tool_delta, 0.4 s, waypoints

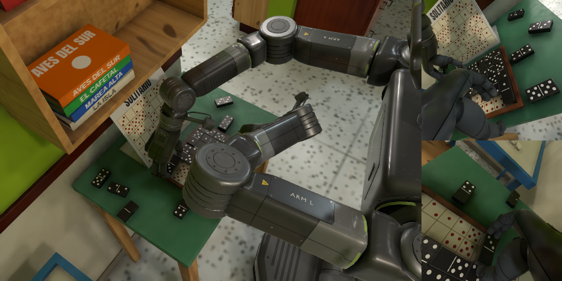R -108 843 493, 8 99 12, -54 14 -83, 54, tips 15 11 124, 24 80 126, 7 80 126, -10 43 56, -22 42 50. L 113 816 520, 0 100 -1, 93 0 -38, 43, tips 15 -17 125, 24 -75 125, 6 -75 126, -10 -40 66, -21 -39 59. Base. Camera 877, 0 83 56, 100 0 0

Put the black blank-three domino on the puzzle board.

R503486484498501501510t500496500i500506500m500506500r500499504l500499503 L566498511500500513492t500496500i500503500m500503500r500500499l500500500 B499500501
